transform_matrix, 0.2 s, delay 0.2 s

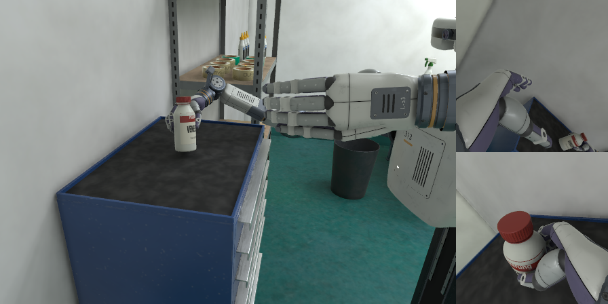R 739 -279 99, -1 87 -49, 100 2 1, 59, tips 15 12 125, 21 86 125, 4 87 125, -13 81 121, -28 83 109. L 551 294 345, 39 -90 -18, -92 -39 0, 96, tips 15 12 123, 21 -106 124, 4 -106 125, -13 -107 122, -28 -104 102. Base. Camera 701 732 444, -9 -91 -40, -100 9 2
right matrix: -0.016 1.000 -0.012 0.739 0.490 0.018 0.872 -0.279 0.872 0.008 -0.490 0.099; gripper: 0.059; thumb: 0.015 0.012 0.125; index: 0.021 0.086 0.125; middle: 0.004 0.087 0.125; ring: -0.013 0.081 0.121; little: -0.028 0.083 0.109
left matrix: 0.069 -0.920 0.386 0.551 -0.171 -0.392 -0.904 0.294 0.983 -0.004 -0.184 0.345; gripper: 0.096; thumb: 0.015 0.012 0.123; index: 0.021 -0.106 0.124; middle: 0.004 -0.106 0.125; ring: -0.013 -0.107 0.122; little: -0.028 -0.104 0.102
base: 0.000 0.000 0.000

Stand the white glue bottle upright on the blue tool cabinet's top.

right matrix: -0.025 1.000 -0.006 0.738 0.578 0.019 0.816 -0.280 0.815 0.016 -0.579 0.095; gripper: 0.045; thumb: 0.018 0.042 0.119; index: 0.020 0.066 0.123; middle: 0.004 0.077 0.124; ring: -0.013 0.079 0.121; little: -0.028 0.084 0.109
left matrix: 0.068 -0.920 0.386 0.550 -0.171 -0.392 -0.904 0.295 0.983 -0.004 -0.184 0.345
